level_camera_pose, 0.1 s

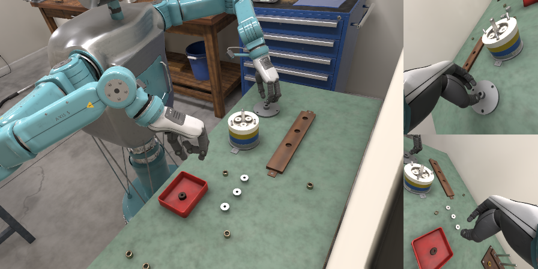R -83 437 437, 0 100 0, 99 0 -13, 13, tips 15 27 124, 16 67 126, 7 43 74. L 145 552 793, 0 100 0, -47 0 88, 21, tips 16 -29 123, 23 -66 125, 6 -66 125. Base. Camera 606, -9 65 75, 99 14 0
R479609359500600500599500487013t500500500i500500500m500500500 L536638448500600500453500588021t500500500i500500500m500500500 B500500500

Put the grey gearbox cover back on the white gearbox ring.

Ri500499500 L536639448500600500453500588022t500502501i500499500m500499500
